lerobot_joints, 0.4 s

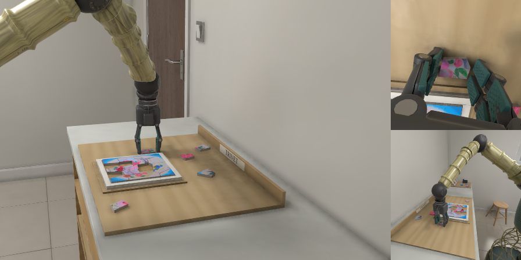R joints 125 4 41 95 -47 -50 -19, 731 81 835, 0 0 -100, 98 -21 0, 52. Torso joints 531. Camera 365 -1326 1342, 34 89 -29, 94 -35 2
{"j1.pos": 125.4, "j2.pos": 3.6, "j3.pos": 40.6, "j4.pos": 95.4, "j5.pos": -47.2, "j6.pos": -50.0, "j7.pos": -19.2, "grip.pos": 46, "t1.pos": 531.4}

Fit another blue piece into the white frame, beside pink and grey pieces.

{"j1.pos": 125.4, "j2.pos": 3.6, "j3.pos": 40.6, "j4.pos": 95.4, "j5.pos": -47.2, "j6.pos": -49.9, "j7.pos": -19.2, "grip.pos": 36, "t1.pos": 531.4}
